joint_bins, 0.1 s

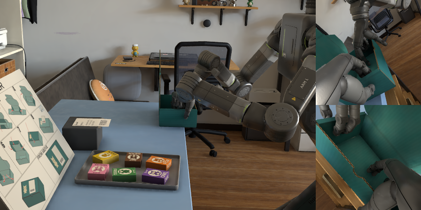R joints 32 16 -41 112 20 -95 29, 430 -59 882, -8 -4 -100, 94 32 -9, 89, tips 15 -5 125, 24 98 126, 6 98 125, -10 40 66, -21 40 59. L joints 35 32 -31 92 91 -74 -57, 447 95 910, 3 -33 -94, -8 94 -33, 10, tips 15 -38 122, 23 -63 125, 6 -64 125, -10 -43 57, -22 -41 52. Torso joints 325. Base. Camera 517 1486 1341, 2 -96 -27, -100 -3 3

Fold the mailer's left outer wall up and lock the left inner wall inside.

128 128 128 128 128 128 128 244 128 128 128 128 128 128 129 129 128 128 128 128 128 128 128 128 128 128 128 128 128 128 1 128 128 128 128 128 128 128 128 128 128 128 128 128 128 128 128 128 128 128
